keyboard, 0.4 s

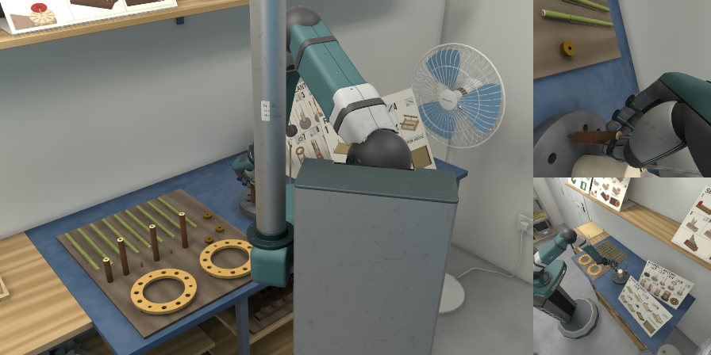R -56 799 1416, 24 89 38, -84 0 54, 8, tips 15 33 125, 24 56 126, 7 55 127. Base. Camera 1764, -1 48 88, 100 2 0

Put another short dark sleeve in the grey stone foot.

> d1 f10 w1 x8
